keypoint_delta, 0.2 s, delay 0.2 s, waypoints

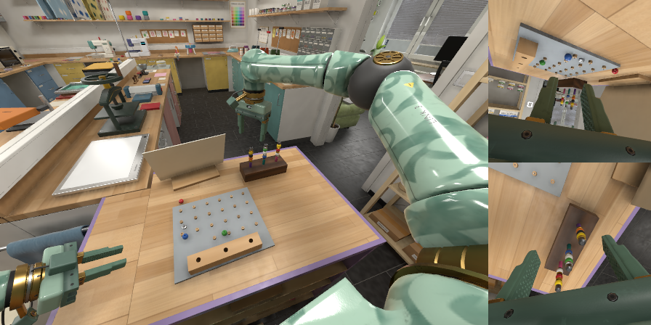R 27 304 516, -2 100 0, -82 -2 57, 80. L -313 442 154, 63 57 53, -64 0 77, 30. Base. Head -25 41. Camera 553, 0 65 76, 100 0 0

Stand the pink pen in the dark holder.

done
